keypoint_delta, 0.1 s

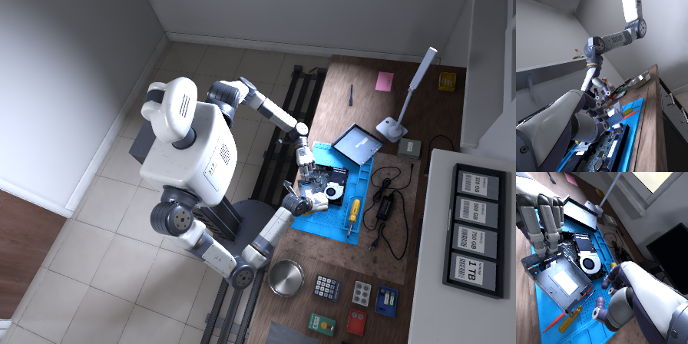R 25 1337 474, 1 100 2, 91 -1 42, 8, tips 18 31 106, 18 63 108, 6 44 74, -10 40 66, -22 39 60. L -19 1348 614, 10 73 -68, -10 69 72, 0, tips 16 -43 123, 24 -53 125, 7 -53 125, -10 -43 56, -22 -42 51. Base. Camera 2179, -16 89 44, 98 18 0

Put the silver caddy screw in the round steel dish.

R498508506502500504496501492t500500499i500500500m500500500r500500500l501500499 L500500500500502504501496497t506464478i494523487m497526480r500501500l500500500 B500500500
